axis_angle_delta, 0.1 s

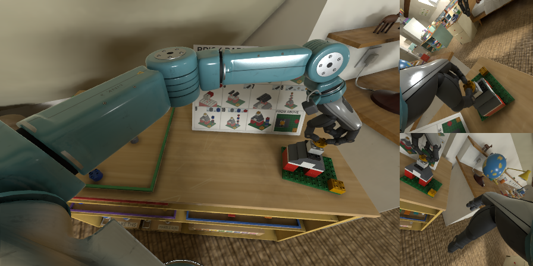R 455 -355 198, 0 0 -100, 100 0 0, 96, tips 15 -12 123, 21 106 124, 4 106 125. L 615 -100 131, 0 0 -100, -24 97 0, 8, tips 18 -30 107, 18 -62 108, 6 -45 63. Base. Head 32 49. Camera 230 41 456, 56 35 -76, 53 -85 0

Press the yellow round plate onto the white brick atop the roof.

right position: 0.0 0.0 0.0
left position: 0.0 0.0 -0.3; rotation: -0.24 -0.97 -0.04 0.2; gripper: 0.0; thumb: 0.0 -0.7 -0.3; index: 0.1 0.9 -0.4; middle: 0.0 0.0 0.0
base: 0.0 0.0 0.0
